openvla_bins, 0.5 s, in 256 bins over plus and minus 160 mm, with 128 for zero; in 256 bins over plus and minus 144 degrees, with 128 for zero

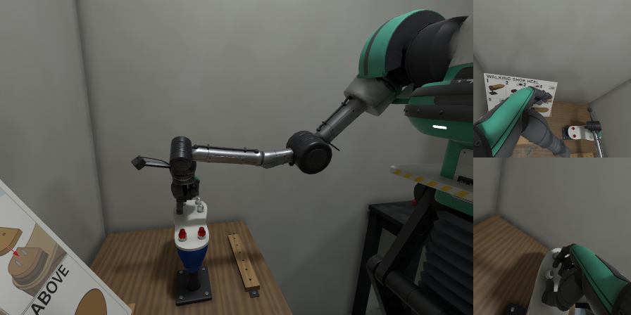R -166 154 681, -2 97 24, -16 -24 96, 15, tips 17 26 106, 18 68 108, 6 44 74, -10 40 66, -22 39 59. L -34 -202 186, -15 48 86, 86 -37 35, 96, tips 15 12 123, 21 -106 124, 4 -106 125, -13 -107 122, -28 -104 102. Base. Camera 494, 2 -97 -24

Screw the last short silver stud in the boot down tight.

147 79 116 141 116 129 104 126 114 139 126 144 139 128 128 128 128 128 128 128 128 128 128 128 128 128 128 128 255 128 128 128 128 128 128 128 128 128 128 128 128 128 128 128 128 128 128
